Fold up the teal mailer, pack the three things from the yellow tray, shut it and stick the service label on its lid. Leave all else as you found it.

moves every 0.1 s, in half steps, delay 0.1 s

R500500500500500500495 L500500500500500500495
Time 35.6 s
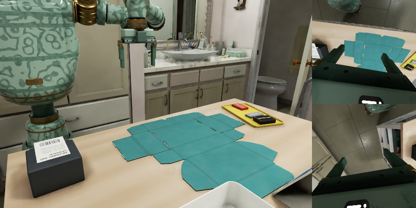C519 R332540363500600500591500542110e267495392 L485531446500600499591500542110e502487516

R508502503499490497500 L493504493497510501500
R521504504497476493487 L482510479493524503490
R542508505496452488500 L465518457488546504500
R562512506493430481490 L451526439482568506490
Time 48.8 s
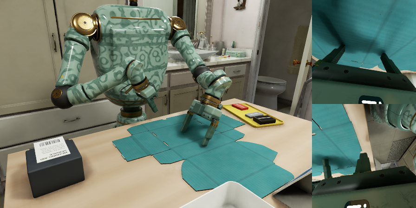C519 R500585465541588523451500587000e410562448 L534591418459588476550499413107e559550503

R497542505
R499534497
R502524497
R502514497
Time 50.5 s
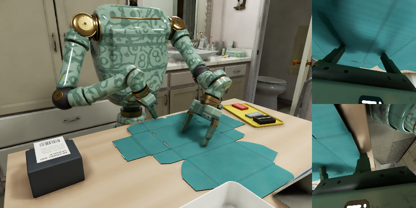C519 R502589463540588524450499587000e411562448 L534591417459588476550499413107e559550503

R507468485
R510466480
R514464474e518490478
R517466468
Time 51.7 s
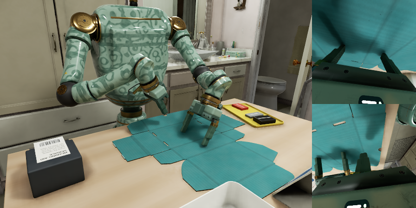C519 R513580443540588524450499587000e423556437 L534591417459588476550499413107e559551503

R520528465
R517534468
R512536477
R508532484
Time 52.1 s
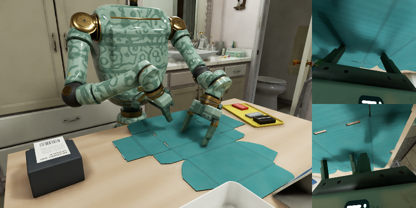C519 R516585437540588524450499587000e427557439 L534591417459588476550499413107e559551503

R504520490
R501502498
R494472510
R485450524
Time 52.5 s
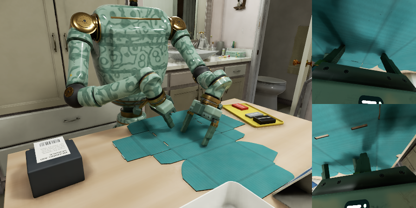C519 R517588436541588524450500587000e426557439 L534591417459588476550499413107e559551503

R477448540e480492490
R471460555e475500499
R464482565e468508510
R464500565
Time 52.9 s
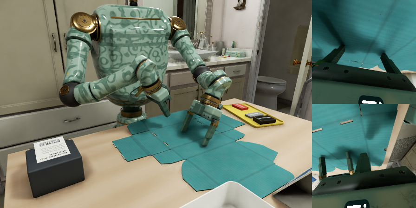C519 R512578445541588523451500587000e421556438 L534591417459588476550499413107e559551503

R476506542
hold
hold
R501500498
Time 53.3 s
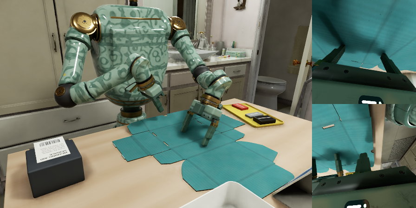C519 R507579453541588523451500587000e418558440 L534591417459588476550499413107e559551503

R499500502498500499500
R490506515492500495500
R481514531482500491500
R471526550469500485500
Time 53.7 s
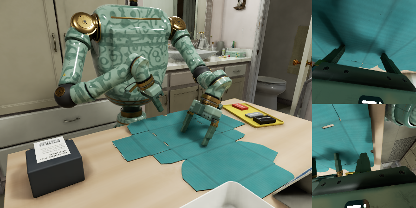C519 R506579455543588519451505587000e415560443 L534591417459588476550499413107e559551503

R467532560464500482500
R476538546469500485500
R489540521482500491500
R499536502
